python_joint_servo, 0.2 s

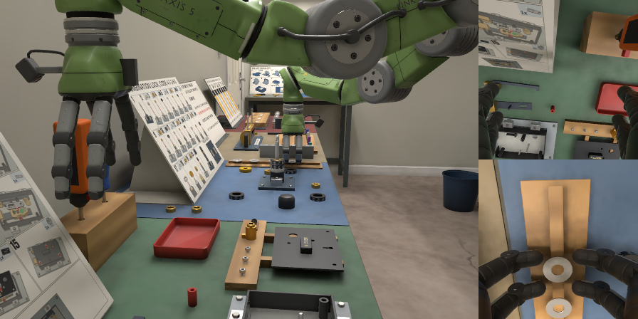R joints 20 -3 43 57 139 120 1, 491 -343 11, 0 0 -100, -47 88 1, 28, tips 19 -22 130, 18 22 131, -18 22 131, -18 -22 131. L joints 42 -36 92 58 115 153 -164, 345 435 178, 0 0 -100, 54 -84 0, 126, tips 18 74 147, 18 -74 147, -18 -74 147, -18 74 147. Torso joints 799. Base. Camera -80 744 306, 56 -80 -23, -82 -58 -1
right.servo_j([0.343, -0.049, 0.752, 0.990, 2.431, 2.096, 0.021])
right.gripper.move(0.028)
right.move_thumb(0.019, -0.022, 0.130)
right.move_index(0.018, 0.022, 0.131)
right.move_middle(-0.018, 0.022, 0.131)
right.move_ring(-0.018, -0.022, 0.131)
left.servo_j([0.735, -0.621, 1.604, 1.021, 2.015, 2.674, -2.858])
left.gripper.move(0.126)
left.move_thumb(0.018, 0.074, 0.147)
left.move_index(0.018, -0.074, 0.147)
left.move_middle(-0.018, -0.074, 0.147)
left.move_ring(-0.018, 0.074, 0.147)
torso.move(0.799)
base.move(0.000, 0.000, 0.000)

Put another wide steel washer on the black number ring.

right.servo_j([0.344, -0.046, 0.740, 0.991, 2.442, 2.077, 0.032])
right.move_middle(-0.018, 0.021, 0.131)
